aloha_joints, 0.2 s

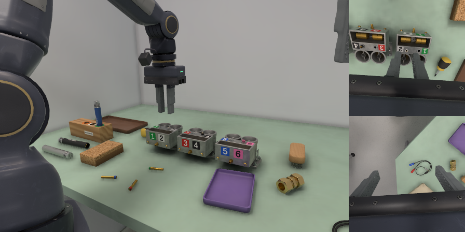R joints -38 26 -7 79 -14 86 34, 439 -44 288, 0 0 -100, 0 100 0, 110. L joints 23 12 -13 98 -16 59 12, 362 472 133, 0 0 -100, -65 76 0, 22. Torso joints 466. Camera 212 -166 294, 25 93 -27, 96 -27 -4
[0.402, 0.215, -0.232, 1.711, -0.272, 1.029, 0.207, 0.20, -0.658, 0.462, -0.114, 1.371, -0.247, 1.503, 0.591, 1.00, 0.466]

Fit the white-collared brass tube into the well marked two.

[0.369, 0.133, -0.222, 1.713, -0.290, 1.120, 0.230, 0.20, -0.658, 0.462, -0.114, 1.371, -0.247, 1.502, 0.591, 1.00, 0.466]
